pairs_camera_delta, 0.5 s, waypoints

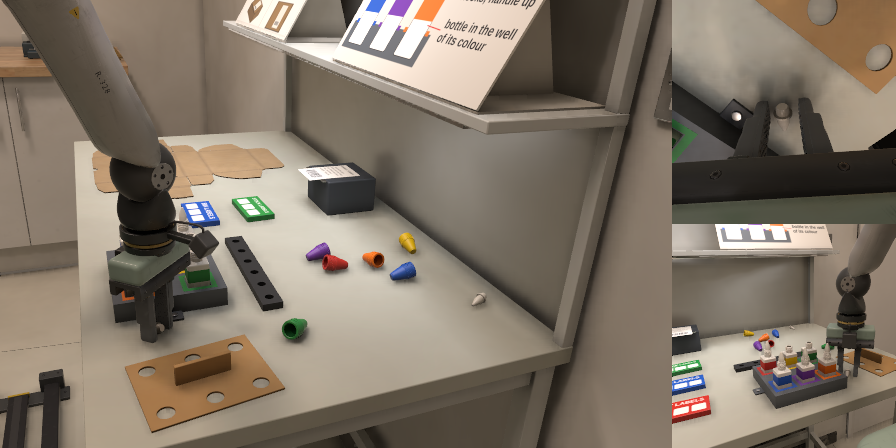R -245 139 802, -5 92 39, -33 35 -87, 26. Base. Camera 465, 5 -92 -39

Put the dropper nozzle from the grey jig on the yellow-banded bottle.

position x=+0 y=+0 z=+0 rotation rx=+0.0 ry=+0.3 rz=+0.2 grip=-9
